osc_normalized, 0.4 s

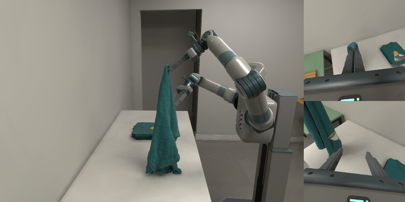R 587 -53 378, 58 52 -62, 60 -79 -11, 81. L 586 250 664, 77 -14 -62, -15 -99 4, 4. Base. Camera 518 1470 819, 14 -95 -27, -99 -14 -1

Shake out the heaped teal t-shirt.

[-0.018, -0.044, 0.033, 0.078, -0.157, 0.110, -0.27, 0.041, -0.054, 0.505, -0.038, -0.239, -0.053, 1.00, 0.000, 0.000, 0.000]
